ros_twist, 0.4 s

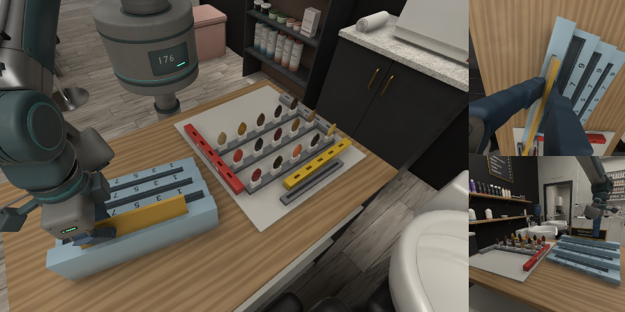R 672 -385 131, 0 1 -100, -97 24 0, 5. Base. Camera 954 -311 551, -52 40 -76, 59 80 2

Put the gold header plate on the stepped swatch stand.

twist: {linear: {x: -0.001, y: 0.000, z: -0.001}, angular: {x: 0.00, y: 0.00, z: 0.00}}
gripper: {position: 0.020}
cmd_vel: {linear: {x: 0.000, y: 0.000}, angular: {z: 0.000}}
